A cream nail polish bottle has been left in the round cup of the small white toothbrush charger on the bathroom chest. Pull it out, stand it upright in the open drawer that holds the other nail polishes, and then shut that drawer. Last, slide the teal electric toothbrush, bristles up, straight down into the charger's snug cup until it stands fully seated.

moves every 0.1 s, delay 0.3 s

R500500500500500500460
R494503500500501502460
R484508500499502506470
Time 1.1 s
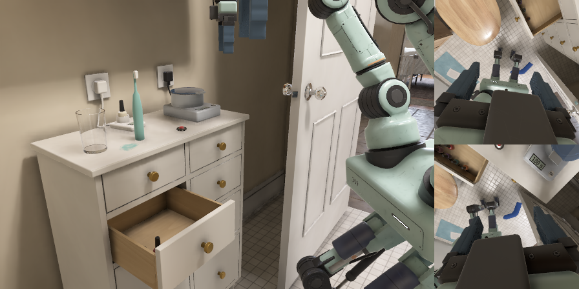C519 R502511502500600500488500599094e574475504 L513498415500600500488500599094e575479398

R469515501499505512500
R455521501499507517500
R444525502499509521500
R439528502499509523500
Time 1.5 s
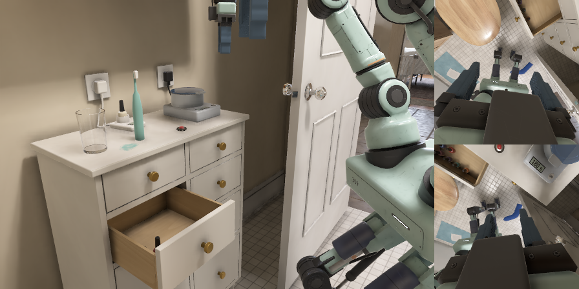C519 R499513502496600500490500599046e573475504 L513498415500600500488500599094e575479398

R436528503500510524500
R435529503500510525500
R435528503501510525500
R435528503501510525500
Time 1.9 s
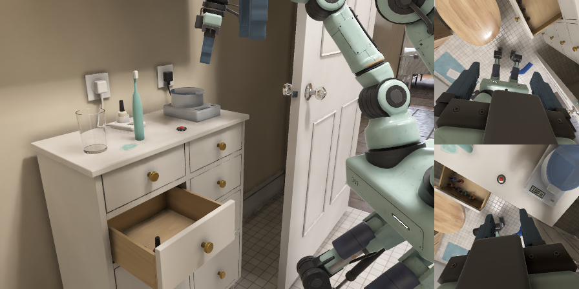C519 R480522503472596500500500600046e571477504 L513498415500600500488500599094e575479398

R435527503502509525500
R436527504503510525500
R436527504504510525500
R436527503504510525500
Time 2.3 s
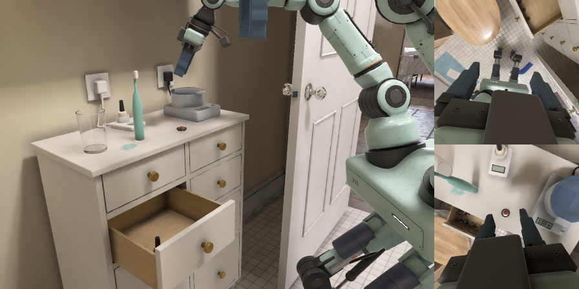C519 R461530504449586506511500599046e566480503 L513498415500600500488500599094e575479398

R437526504505509525500
R438525504505509525500
R444523504505508523500
R452519502505507520500
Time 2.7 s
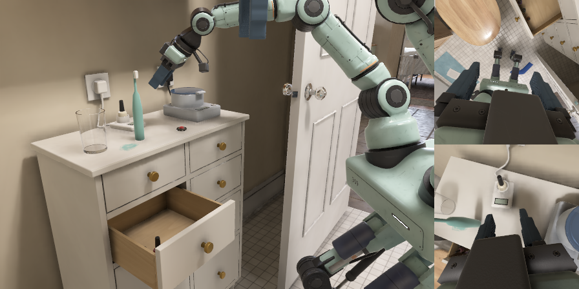C519 R442538505431570515521500598046e558486498 L513498415500600500488500599094e575479398

R465513500504505514500
R479507499503503509500
R490502499
hold
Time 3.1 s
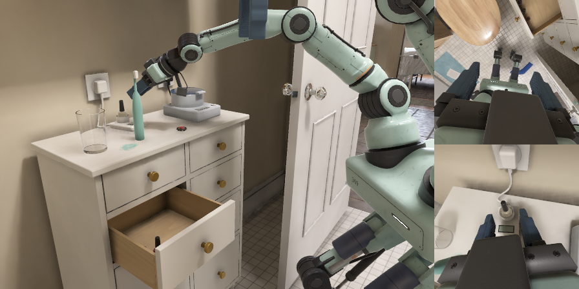C519 R429544506421556523528500596046e549495490 L513498415500600500488500599094e575479398

hold
hold
R498502501
R490509503
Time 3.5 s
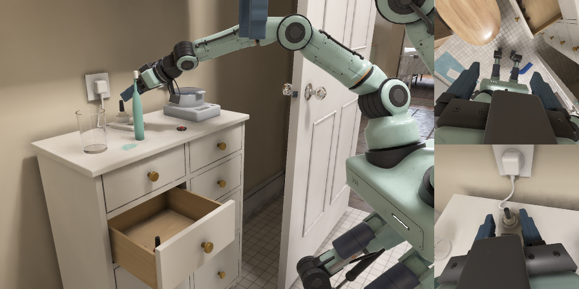C519 R427544506419553525529500596046e547497488 L513498415500600500488500599094e575479398

R482517506
R475523507
R474525508
R481519507
hold
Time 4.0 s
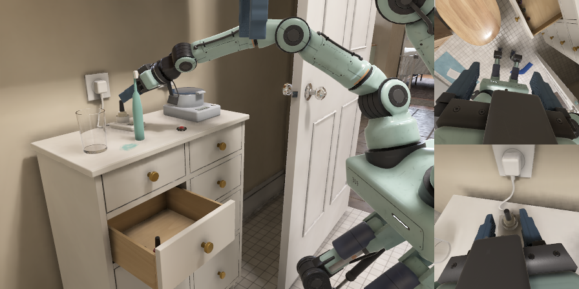C519 R424547506419553525529500596046e544503489 L513498415500600500488500599094e575479398

hold
hold
hold
hold
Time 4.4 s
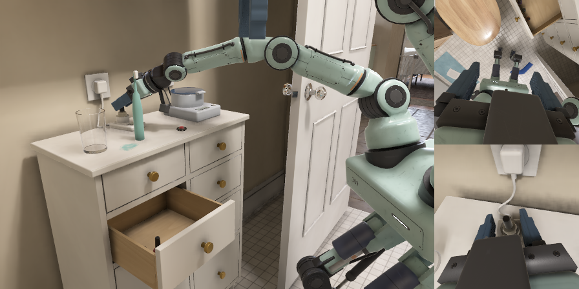C519 R418552508419553525529500596046e540512490 L513498415500600500488500599094e575479398

R500500500500500500460
R500500500500500500460
R500500500500500500460
hold
R500499500
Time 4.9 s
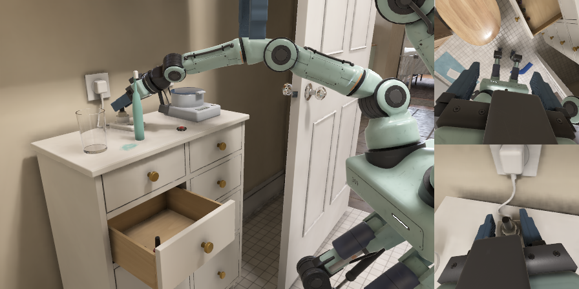C519 R418552509419553525529500596025e540512490 L513498415500600500488500599094e575479398

R500492499
R500483500
R500475500
R500472500
R500478500
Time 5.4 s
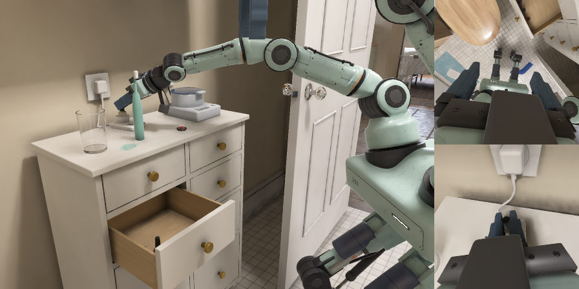C519 R418551508419553525529500596013e540512490 L513498415500600500488500599094e575479398

hold
hold
hold
hold
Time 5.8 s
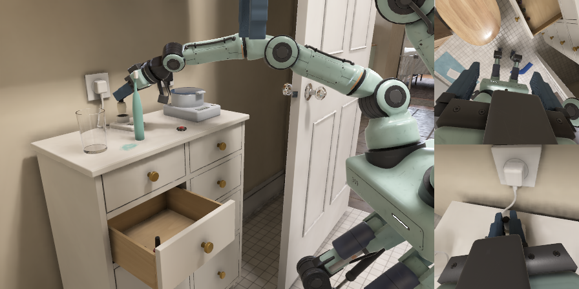C519 R418544508419553525529500596013e540511491 L513498415500600500488500599094e575479398

hold
R511496493500497500500
R524493486500494500500
R541490477500490500500
R554491470500488500500
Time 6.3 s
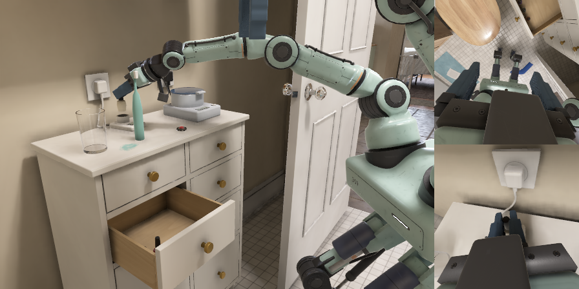C519 R418544508419553524529500596013e541510491 L513498415500600500488500599094e575479398

R562494464500486500500
R565500459500484499500
R565506454499483499500
R563510450499482498500
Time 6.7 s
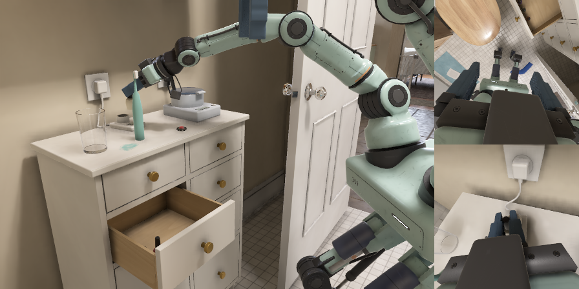C519 R433540499416552514516499599013e553490490 L513498415500600500488500599094e575479398

R559514444499482499500
R554516440500482499500
R547520436500482500500
R540523434500481500500e517493466
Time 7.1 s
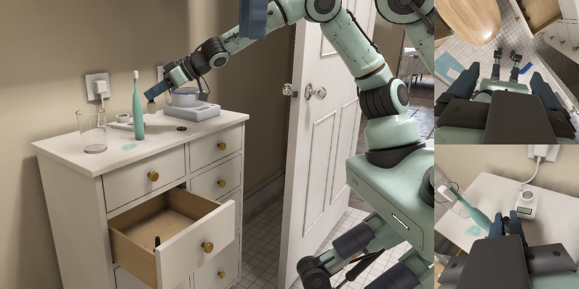C519 R450542486415553500500500600013e566477484 L513498415500600500488500599094e575479398

R531532434500481500500
R523541436500481500500
R514551442500482500500
R507559448500482500500
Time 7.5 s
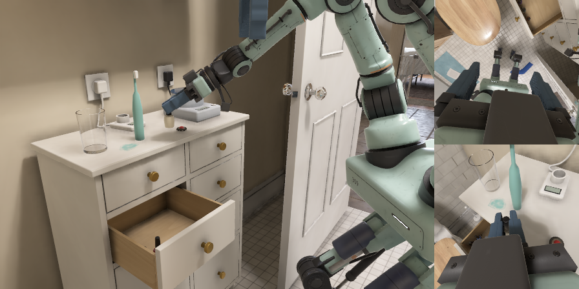C519 R463549467417553484481500598013e573474473 L513498415500600500488500599094e575479398

R500565455500483500500e464540465
R494569461500484500500e460548468
R488571468500486500500e459555471
R483572474500489500500e459560476
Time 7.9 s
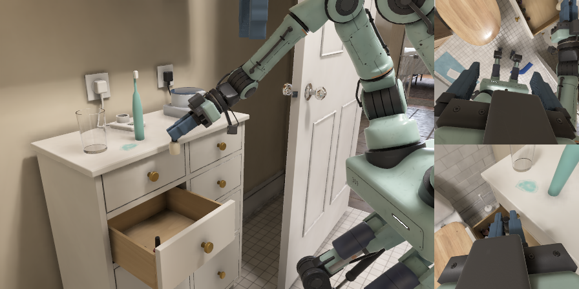C519 R466564451421553469463500593013e566482462 L513498415500600500488500599094e575479398

R477572482e461564480
R473572487500498500500e464567484
R470572492500501500500e468570487
R470572495500503500500e472571492
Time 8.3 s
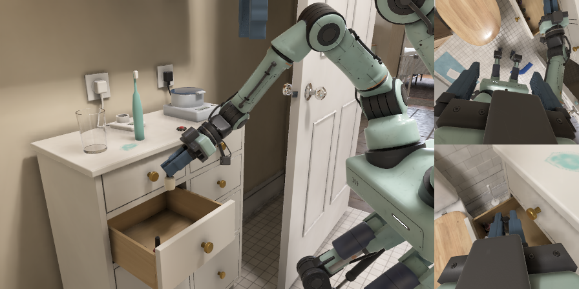C519 R462585442425553459452500588013e554498454 L513498415500600500488500599094e575479398

R475569498500504500500e478569493
R481564500500504500500
R488554500
R493542500
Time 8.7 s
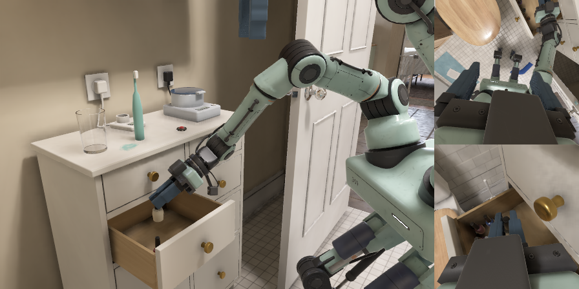C519 R453607440425553460453500588013e545519451 L513498415500600500488500599094e575479398

R497530500
R499521501
R500512500
hold
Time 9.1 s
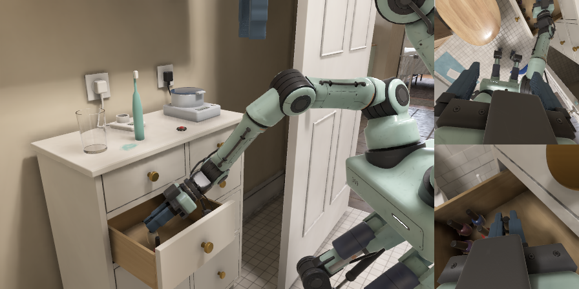C519 R450621440424553462455500589013e542533451 L513498415500600500488500599094e575479398

hold
R500501500
hold
hold
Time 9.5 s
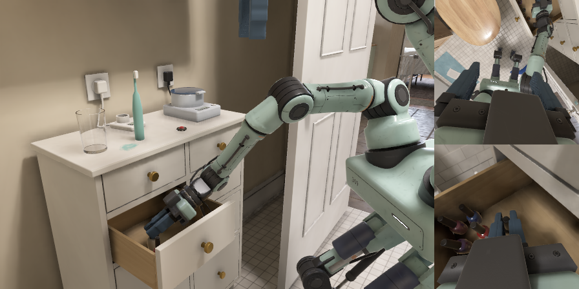C519 R450624440424553462455500589013e541536451 L513498415500600500488500599094e575479398

R500501500500500500519
hold
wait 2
R500494500
R500481500
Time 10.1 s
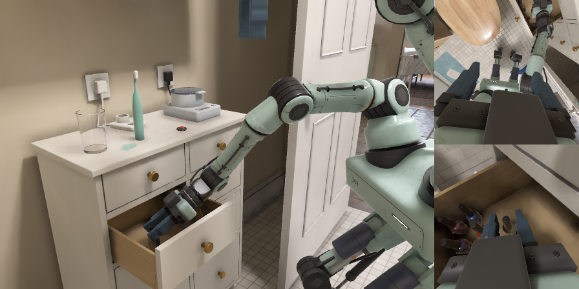C519 R450624440424553462455500589032e541536451 L513498415500600500488500599094e575479398

R504466500500499498500e505467499
R511452501502497496500
R523445501504495493500
R537445499505493491500
R550451495505494490500
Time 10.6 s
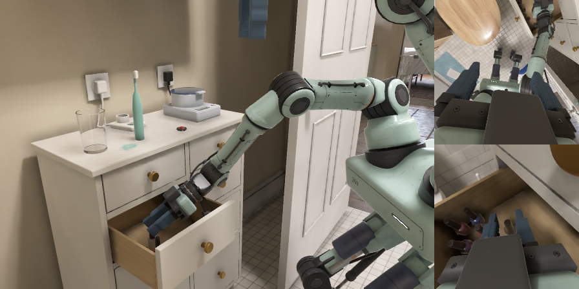C519 R451615440426554461454500589032e542529451 L513498415500600500488500599094e575479398

R560462487504497493500e536439490
R566474479502502496500e542453474
R570485472500506500500e549468457
R571492469498509503500e553481447
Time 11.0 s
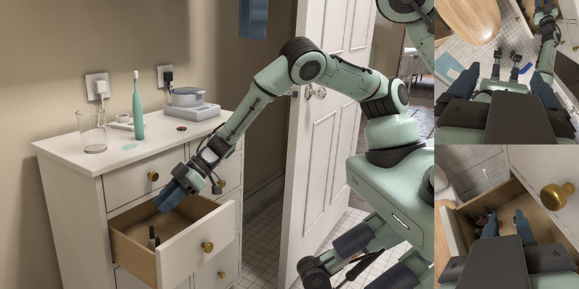C519 R463602439432562460450500586032e549508452 L513498415500600500488500599094e575478398

R571499468498512505500e558494439
R566507471498513507500e558508437
R557517478498514507500
R545530487498514507500e535533452
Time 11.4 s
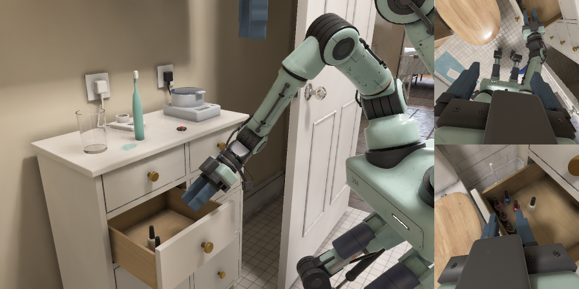C519 R484598430429561464456501590032e564500438 L513498415500600500488500599094e575479398

R531543498498514507500e518547461
R518550507498513507500e505555469
R508550513499512506500e499556476
R502540513499509504500e496547485
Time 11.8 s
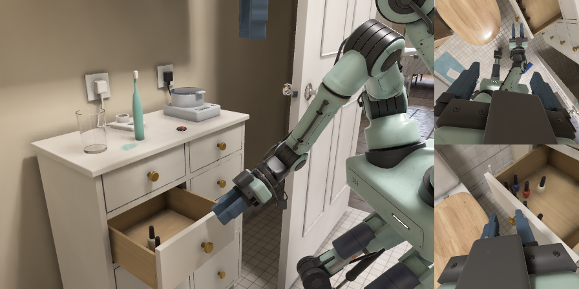C519 R499605424421555474469500595032e577507422 L513498415500600500488500599094e575479398

R499526510
hold
hold
hold
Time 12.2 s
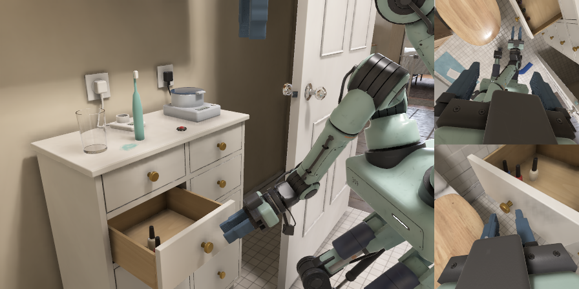C519 R501618428416550482479500598032e576522416 L513498415500600500488500599094e575479399

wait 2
R494500505
R487500510
R478500517
R471500522
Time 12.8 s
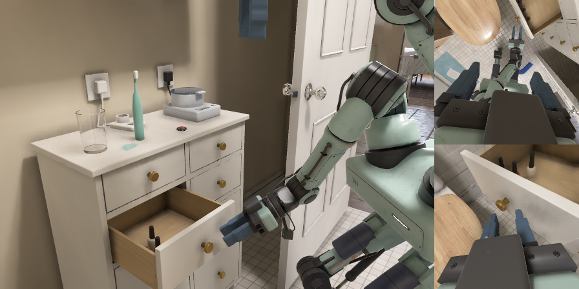C519 R500619428415550482480500598032e576523416 L513498415500600500488500599094e575479399

R462500530
R452500538
R446500543
R442500546e458510536
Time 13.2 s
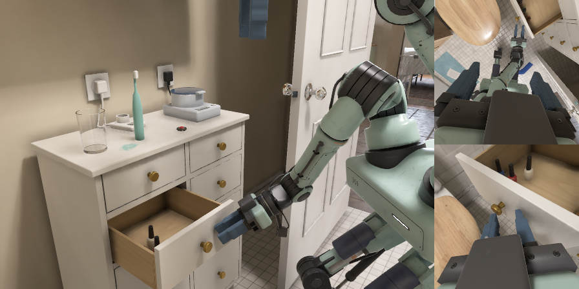C519 R495619433415550482479500598032e569524420 L513498415500600500488500599094e575479399

R442500547
R443500546
R448499543
R455499537
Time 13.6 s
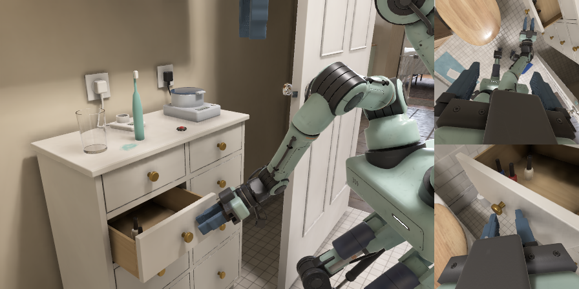C519 R480619444416550482479501598032e556526430 L513498415500600500488500599094e575479398

R465499529
R474499522
R482499516
R486499513
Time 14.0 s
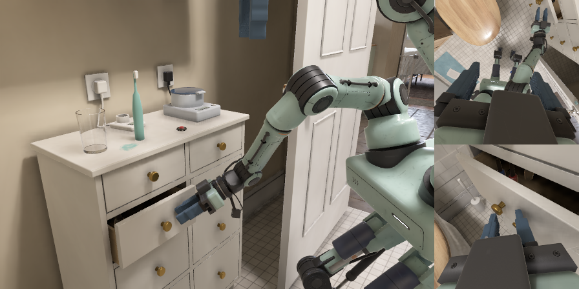C519 R465620456416551481479501598032e547528441 L513498415500600500488500599094e575478398

R490499509
R493499507
hold
hold
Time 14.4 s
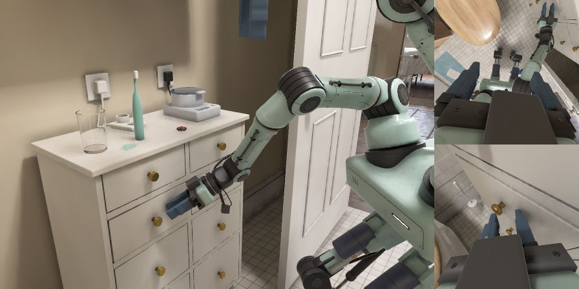C519 R460620460416551481479501598031e545529445 L513498415500600500488500599094e575478398

hold
R504497498501502501529
R513493491e511493484
R520484492501504501500e517484479
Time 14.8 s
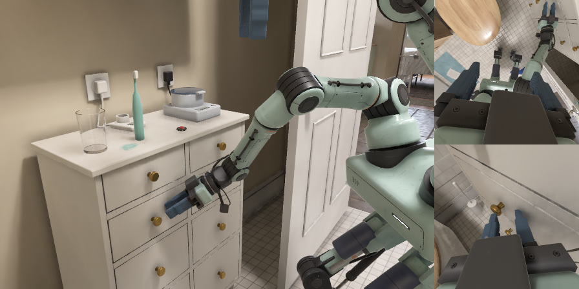C519 R460620460416551481479501598031e545529445 L513498415500600500488500599094e575478398

R524472494501506501500e522472478
R524457489500507500500e528458479
R521445488500509500500e534447481
R517435493500511499500e538440487
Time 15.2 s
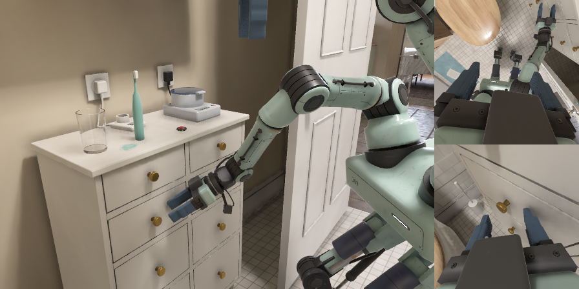C519 R464616457415550483481500598060e548526441 L513498415500600500488500599094e575479398

R514430498500512499500
R511427502500513499500
R509426504500513499500
R504426507500513499500
